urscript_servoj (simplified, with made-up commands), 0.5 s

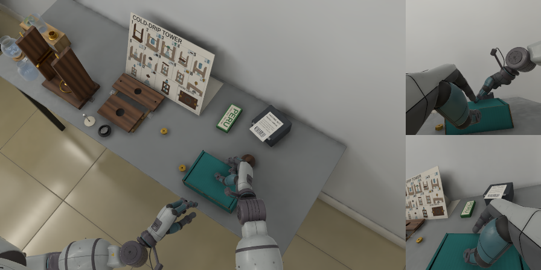R joints 35 40 -33 102 52 -35 54, 695 -116 84, 7 77 -63, 99 -12 -5, 27, tips 23 26 153, 22 91 155, 9 54 93. L joints 14 25 -53 118 -77 -41 109, 499 -86 101, 71 -46 -53, -65 -13 -75, 12, tips 22 -35 153, 23 -81 155, 9 -55 93. Torso joints 507. Base. Camera 290 -377 1461, 33 26 -91, 46 -88 -9
right: servoj([0.6110, 0.7028, -0.5773, 1.7826, 0.9125, -0.6188, 0.9429])
right: rq_move(198)
right: set_thumb([0.023, 0.026, 0.153])
right: set_index([0.022, 0.091, 0.155])
right: set_middle([0.009, 0.054, 0.093])
left: servoj([0.2402, 0.4347, -0.9268, 2.0509, -1.3509, -0.7104, 1.8941])
left: rq_move(230)
left: set_thumb([0.022, -0.035, 0.153])
left: set_index([0.023, -0.081, 0.155])
left: set_middle([0.009, -0.055, 0.093])
set_torso([0.507])
set_base([0.000, 0.000, 0.0000])

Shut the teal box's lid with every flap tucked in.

right: servoj([0.6082, 0.7020, -0.5599, 1.8119, 0.8778, -0.6424, 0.9719])
right: rq_move(187)
right: set_thumb([0.012, 0.021, 0.153])
right: set_index([0.022, 0.093, 0.154])
left: servoj([0.3328, 0.4246, -0.9203, 2.0451, -1.1575, -0.6961, 1.7510])
left: rq_move(197)
left: set_thumb([0.022, -0.025, 0.153])
left: set_index([0.022, -0.091, 0.154])
left: set_middle([0.009, -0.055, 0.092])
